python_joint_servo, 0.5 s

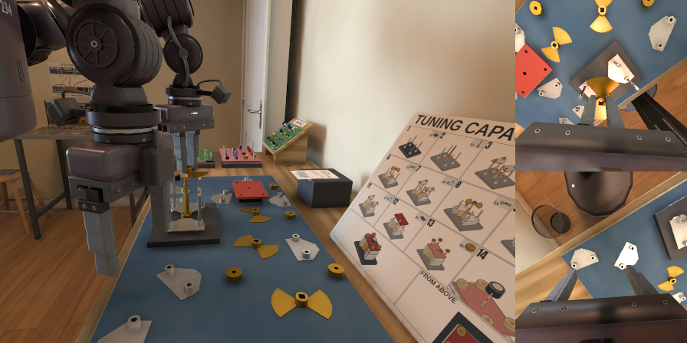R joints 132 62 -131 138 -74 10 12, 336 -239 970, 0 1 -100, 53 85 1, 85. L joints 117 14 -111 108 -69 20 131, 408 9 990, 0 0 -100, -79 -61 0, 17. Torso joints 731. Base. Camera 380 -562 1148, 29 91 -29, 96 -29 4
right.servo_j([2.297, 1.078, -2.282, 2.401, -1.293, 0.173, 0.214])
right.gripper.move(0.085)
left.servo_j([2.038, 0.249, -1.930, 1.885, -1.206, 0.353, 2.281])
left.gripper.move(0.017)
torso.move(0.731)
base.move(0.000, 0.000, 0.000)

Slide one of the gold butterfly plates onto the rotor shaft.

right.servo_j([2.128, 1.302, -2.338, 2.363, -1.308, -0.065, -0.324])
left.servo_j([2.028, 0.212, -1.905, 1.873, -1.213, 0.354, 2.321])
left.gripper.move(0.013)
